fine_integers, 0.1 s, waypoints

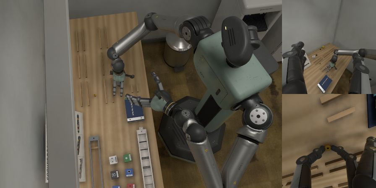R 422 -411 18, 2 4 -100, 60 80 4, 12, tips 0 -19 145, 23 97 134, 0 11 146, -23 98 133. L 423 -108 622, 31 -92 -24, -94 -33 4, 126, tips 0 76 145, 23 -74 147, 0 -74 147, -23 -74 147. Base. Camera 626 278 1758, -15 -30 -94, -88 47 -1
42225,-41085,1836,9896,29712,665,1224,0,-1860,14455,2303,9750,13367,0,1134,14634,-2303,9784,13342,42307,-10801,62206,16681,-11413,12645,12610,0,7574,14486,2303,-7408,14653,0,-7408,14653,-2303,-7408,14653,0,0,0

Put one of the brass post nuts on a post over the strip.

42310,-40916,2254,9752,29698,879,3,0,-1168,14213,2303,8784,14013,0,112,14206,-2303,8794,14006,42310,-10834,62190,16671,-11413,12658,12610,0,7576,14485,2303,-7410,14652,0,-7410,14652,-2303,-7410,14652,8,-9,-3
